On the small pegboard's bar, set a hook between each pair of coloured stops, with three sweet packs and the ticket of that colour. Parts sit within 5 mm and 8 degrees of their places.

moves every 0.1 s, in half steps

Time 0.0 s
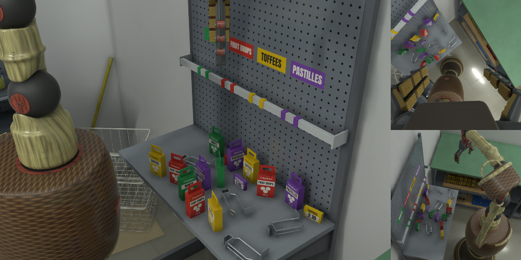C530 R511575460499600500497500400132e410501488

R497498500
B495502500
B483506500
B468511500
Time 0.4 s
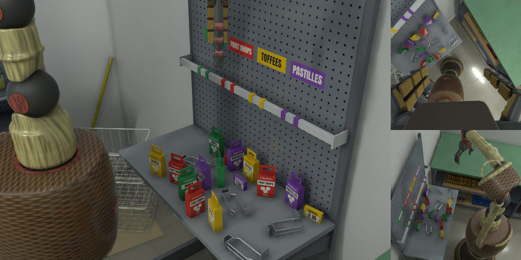C530 R508576461498600501497501400132e407501489

R485490504 B456515501
B450517501
B451517501
B459514500
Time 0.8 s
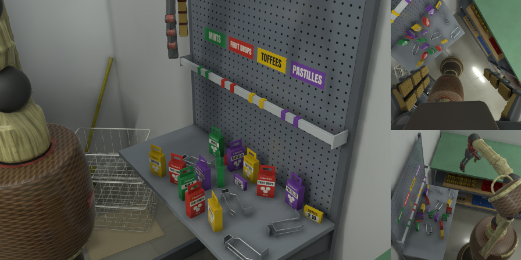C530 R485574470500600500497500400132e388501497

R515506496 B474509500
hold
hold
hold
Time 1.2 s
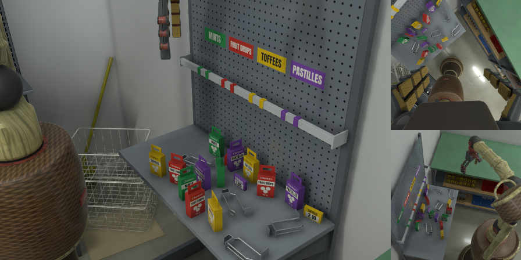C530 R484576471499600500497500400132e384501499

hold
hold
hold
hold
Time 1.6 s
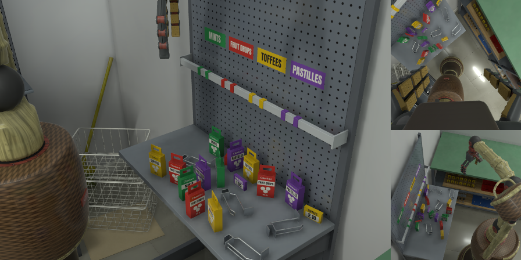C530 R482575471499600500497500400132e382501499

hold
hold
hold
hold
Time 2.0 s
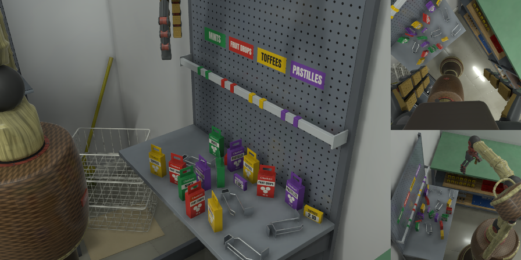C530 R484575471499600500497500400132e383501499

R493498500
R494506501e507510498
R497516500e510522497
R500526500e510532497
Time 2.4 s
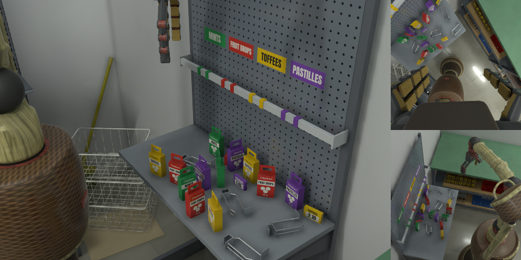C530 R483578471499600500497500400132e382503499

R498532499e507538498
R498538499e507542498
R496546499e507544498
R496550499e507544498
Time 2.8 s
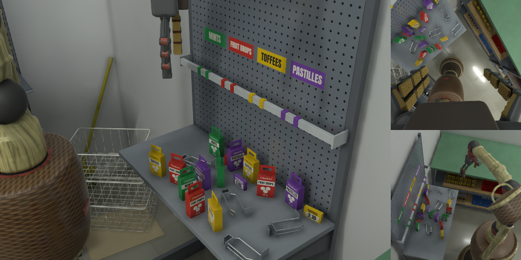C530 R483587471499600500497500400132e383511499

R496548499e507544498
R498542499e507544498
R498538499e507544498
R497540500e507544498
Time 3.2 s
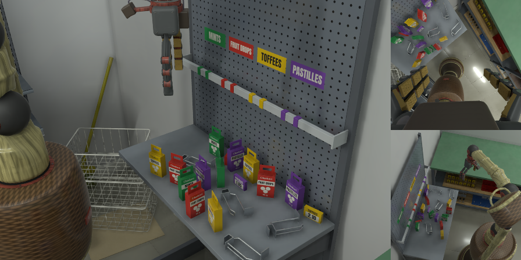C530 R483597471499600500497500400132e383519499

R496540499e506544499
R497538500e507544498
R497540500e507544498
R497540500e507544498
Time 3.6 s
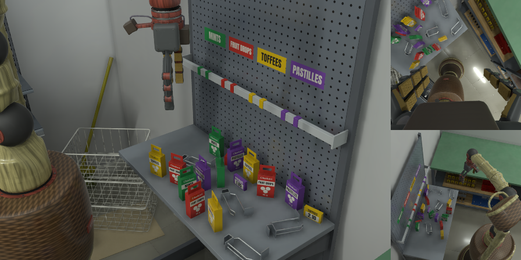C530 R483606471499600500497500400132e383528499

R497540498e507544498
R497536498e507544498
R497540500e507544498
R497540500e507544498
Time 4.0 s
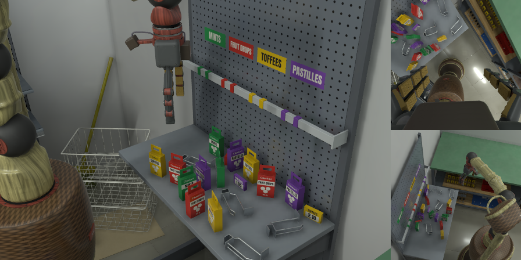C530 R483614471499600500497500400132e383537499

R497540500e507544498
R498538499e507544498
R498540499e507544498
R497540500e507544498
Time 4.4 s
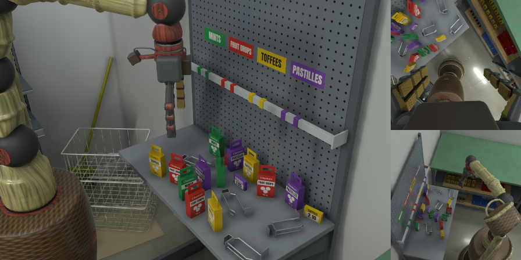C530 R483623471499600500497500400132e383546499

R497540500e506544499
R497538500e506544499
R498538499e507544498
R497540498e507544498
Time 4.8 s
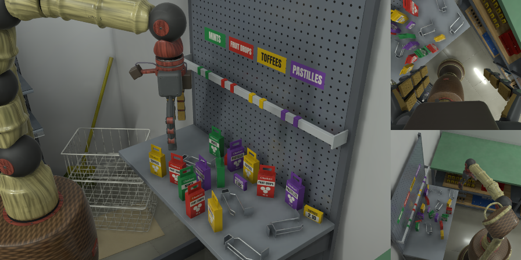C530 R483632471499600500497500400132e383555499

R497542498e506544499
R497540500e506544499
R497538500e506544499
R497540500e506544499
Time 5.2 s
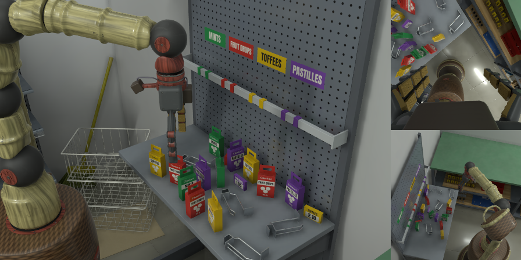C530 R483641471499600500497500400132e383564499

R498540499e507544498
R498540499e507544498
R497536500e506544499
R497532500e506544499
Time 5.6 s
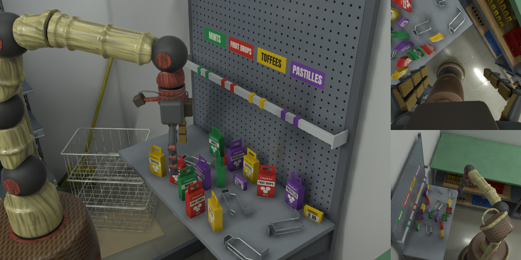C530 R483649471499600500497500400132e383573499

R497524500e506538499
R498516499e507526498
R498506499
hold
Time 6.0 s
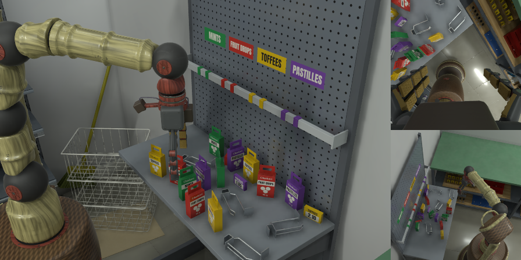C530 R483652471499600500497500400132e383578499

hold
hold
hold
R501502498500494500460
R506508499500488500460
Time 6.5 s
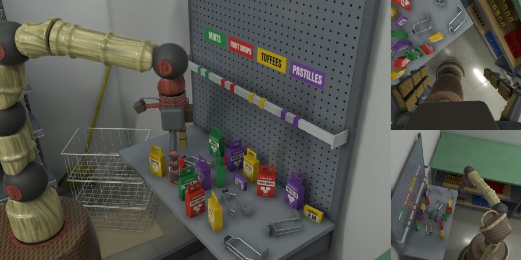C530 R483653471499600500500500400132e383578499

R511516498501480498460
R515522496503474500500
R518528496503468500460
R521532496503462500460
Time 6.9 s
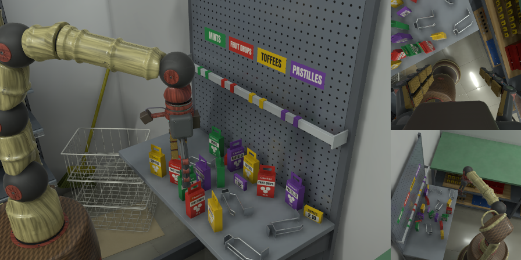C530 R487658471499600502520502402112e387579498

R521534496502460497460
R522532494502460497460
R522532497504462498462
R525532497504462498500
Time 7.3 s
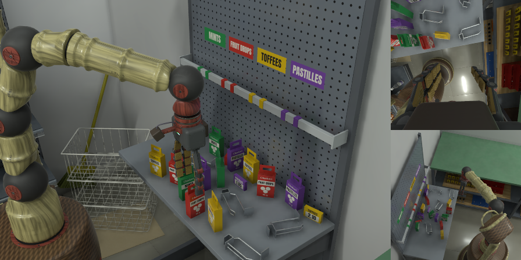C530 R492665470499600504546504412076e392581496

R524534495501462498500
R524534495501460498500
R522534497502460497500
R522534497502462497500
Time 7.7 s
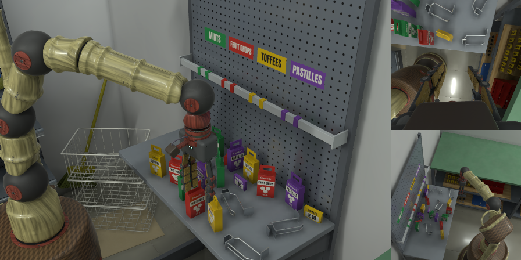C530 R498673469499600506570505428061e399583494

R524534495502462497500
R525534497504460498500
R525536497503460500500
R525534497501462498500
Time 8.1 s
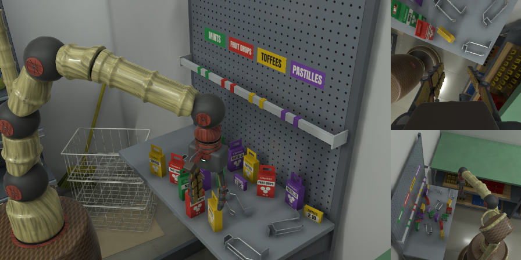C530 R503681468497600508587506451061e406586492

R525534497502462497500
R527534498502462497500
R525536497502460497500
R525536497504460498500
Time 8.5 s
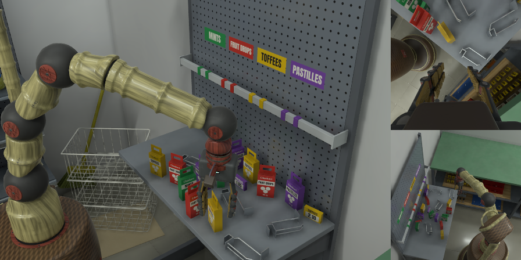C530 R509689468496600509597506477061e413590490

R525534497504462498500
R525534497502462497500
R527534498502462497500
R525534497502460497500
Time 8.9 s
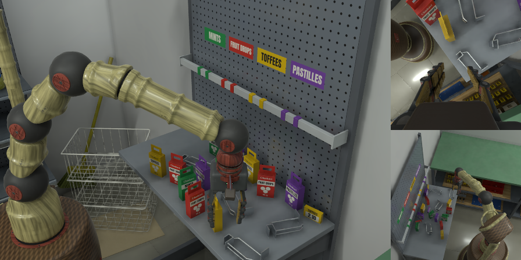C530 R515696467495599511600505505061e421594487

R525536497502460497500
R525536497502462497500
R527534498502462497500
R527534498503462500500
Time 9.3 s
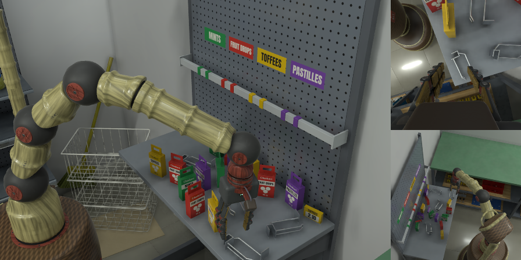C530 R521704466493599511594503533061e428600485

R527534498503462500500
R525534497502462497500
R522528497502466497500
R517522498502470497500
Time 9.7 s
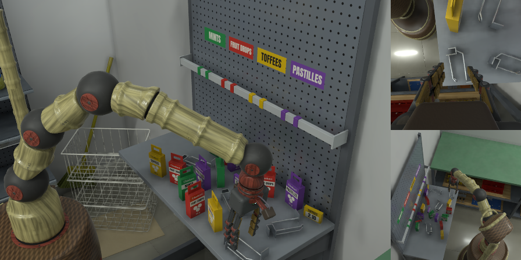C530 R526711465491599511583501556061e436606484

R513516500501478498500
R508510499501486498500
R503502500
hold
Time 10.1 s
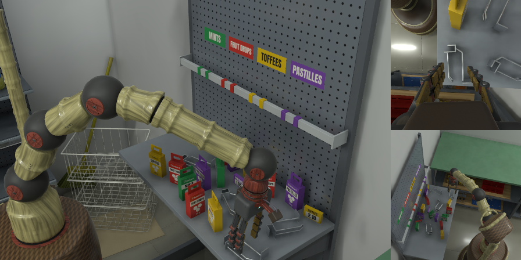C530 R528714465490599511577500563061e439609483

R497496500
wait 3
R497496500
R496494502
hold
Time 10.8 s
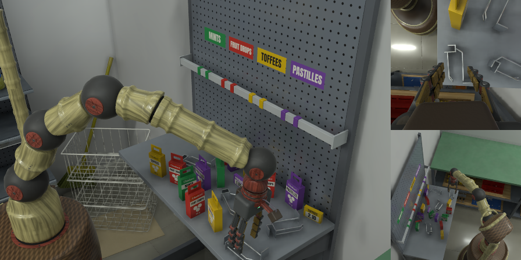C530 R528714465491599511578500563061e438609483

hold
hold
R496510502
R495524504
